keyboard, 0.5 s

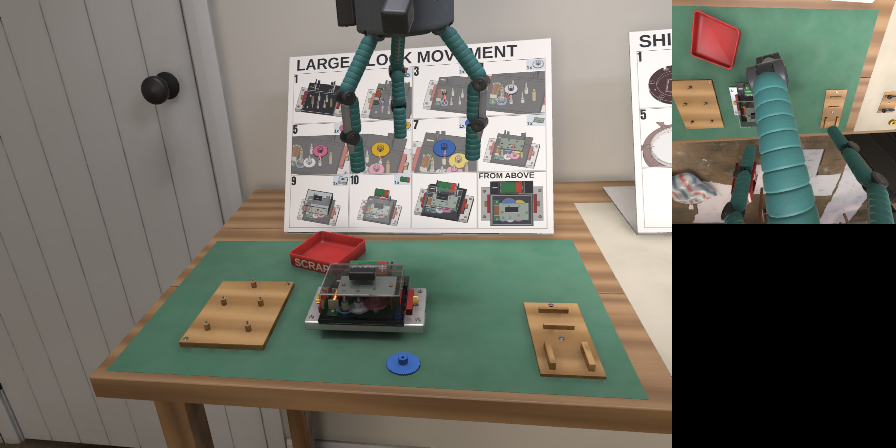R 68 184 591, 0 100 2, 85 -2 53, 128. Base. Camera 1168, -4 41 91, 100 9 0

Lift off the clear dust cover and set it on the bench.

B 24 0 0.0
